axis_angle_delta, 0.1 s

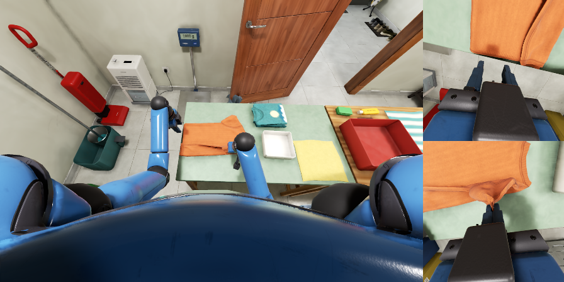R 388 -124 928, 25 0 -97, 0 -100 0, 4. L 547 192 911, 9 -17 -98, -100 -1 -9, 43. Base. Head 0 63. Camera 93 0 1624, 45 0 -89, 0 -100 0

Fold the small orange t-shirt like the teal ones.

right position: -1.9 0.1 -1.2; rotation: 0.04 -0.99 0.11 0.4; gripper: 0.6
left position: 0.0 0.0 0.0
base: 0.0 0.0 0.0
head: 0.1 0.0
